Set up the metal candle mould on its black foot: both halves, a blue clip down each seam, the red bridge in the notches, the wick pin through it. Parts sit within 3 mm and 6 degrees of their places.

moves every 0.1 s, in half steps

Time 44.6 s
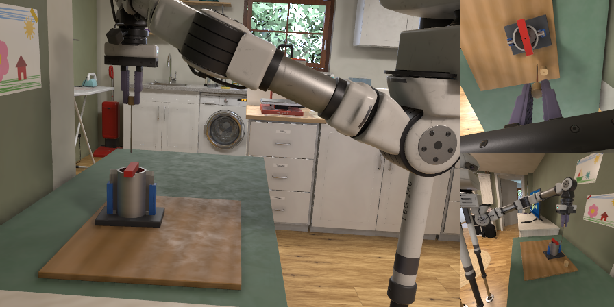C512 R448526493500600500400500497014e496493424

R522492403
R517508429502500498500
R511514457
R504510481
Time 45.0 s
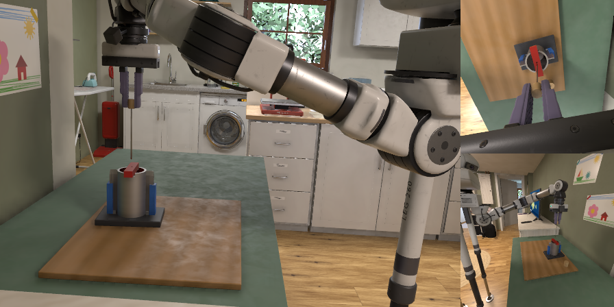C512 R451527479500600501400501497014e498493406

hold
hold
R501508506
R500516508
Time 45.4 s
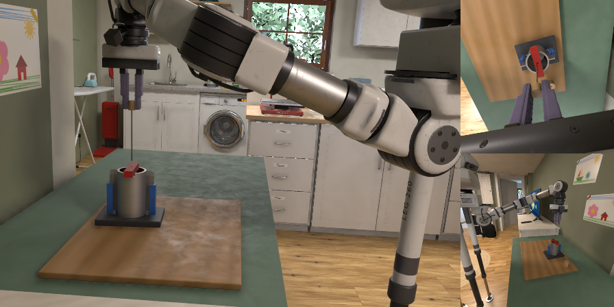C512 R451528480501600501400501497014e498493406

R499516506
R500514502
R500514500
R500516498
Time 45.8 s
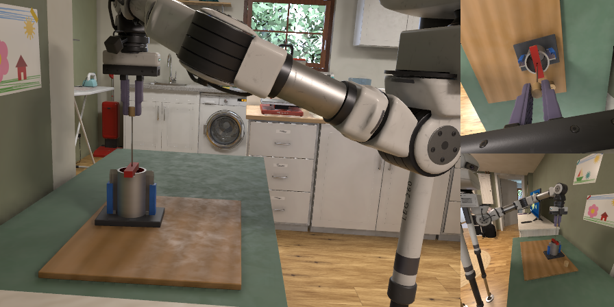C512 R451531480501600501400501497014e497495406

R500510500
hold
hold
hold
R500518500
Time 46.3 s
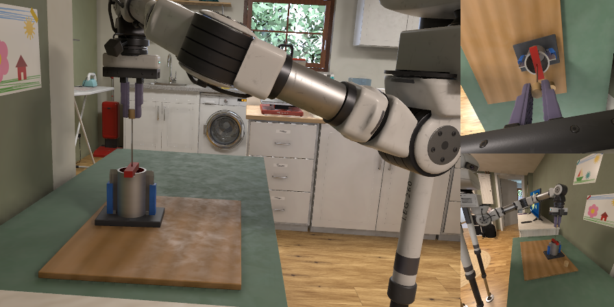C512 R451532480501600501400501497014e497495406

R500536500
R500552500
R500560500
R498564500
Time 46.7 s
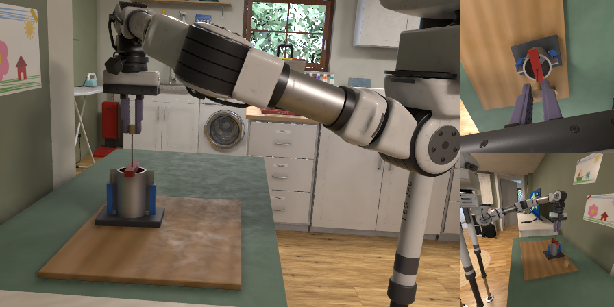C512 R451542481501600501400501497014e496500404

R500564500
R500558500
R500550500
R500534502
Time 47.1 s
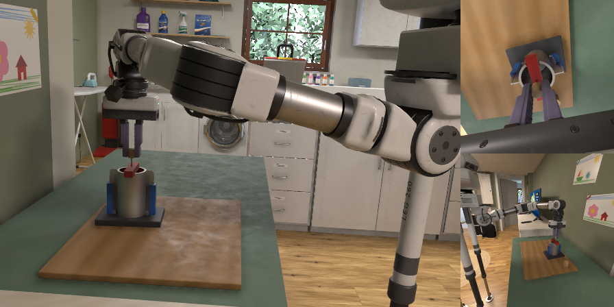C512 R451555481501600501400501497014e495506402

R500522500
hold
R500502500
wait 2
R500500500500500500522
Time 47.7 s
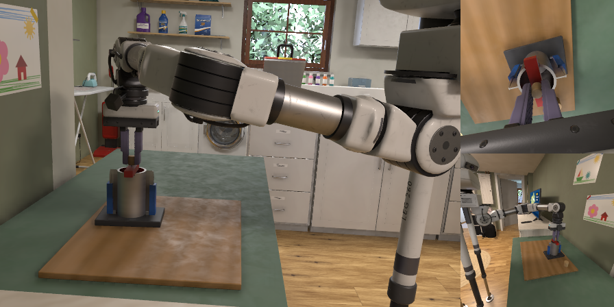C512 R451557481501600501400501497014e495507402

hold
hold
hold
hold
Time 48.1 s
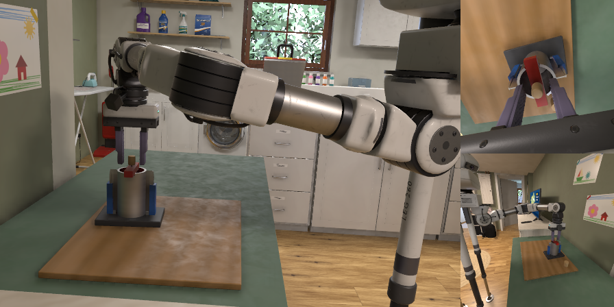C512 R451557481501600501400501497036e495507402

hold
hold
hold
R500478500500500500540
R500452500500500500540
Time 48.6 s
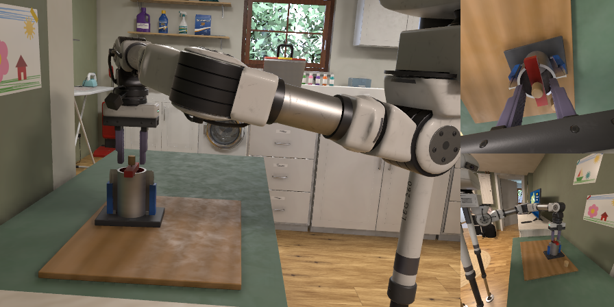C512 R451556480501600501400501497036e495506402

R504428499500500500540
R512414497498500500535
R525408492e515460501
R536414488
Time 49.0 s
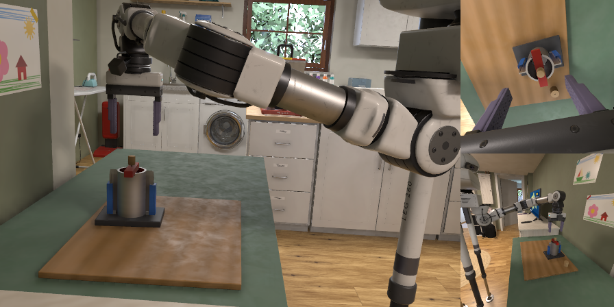C512 R453541480500600500400500497079e497498403

R538434486
R534452488
R521476493
hold
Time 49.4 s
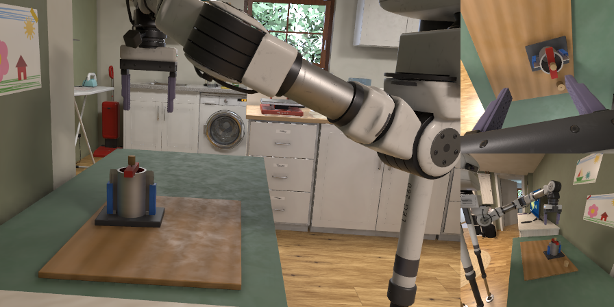C512 R460528477500600500400500497080e500493400

hold
hold
hold
hold
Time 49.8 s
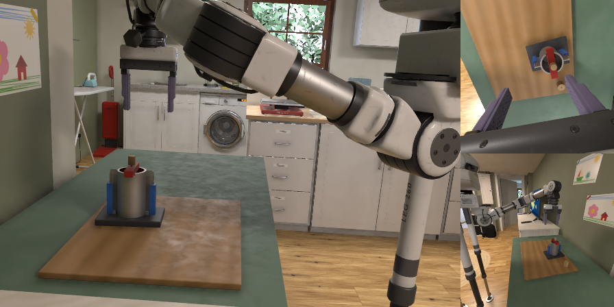C512 R460527477500600500400500497080e500493400

hold
hold
hold
hold
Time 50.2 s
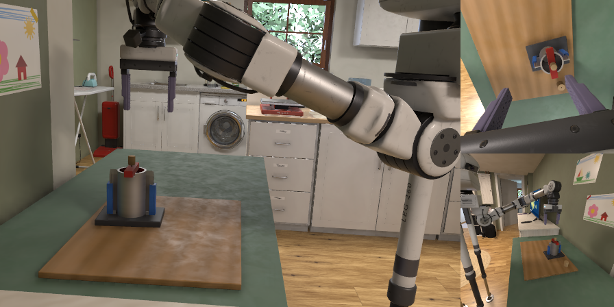C512 R460527477500600500400500497080e500493400

hold
hold
hold
hold
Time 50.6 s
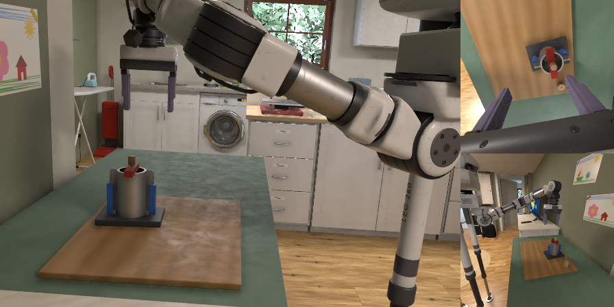C512 R460527477500600500400500497080e500493400

done
